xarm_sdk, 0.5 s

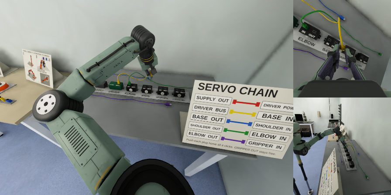R 768 51 183, 48 -10 -87, 37 -87 31, 15. Base. Camera 237 10 501, 71 9 -70, 12 -99 0
arm.set_servo_cartesian([767.6, 50.5, 182.6, 160.4, -22.7, 30.9])
arm.set_gripper_position(106)
base.move(0.0, 0.0, 0.0)

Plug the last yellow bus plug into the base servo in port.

arm.set_servo_cartesian([773.8, 82.1, 139.4, 169.3, -28.5, 20.1])
arm.set_gripper_position(49)
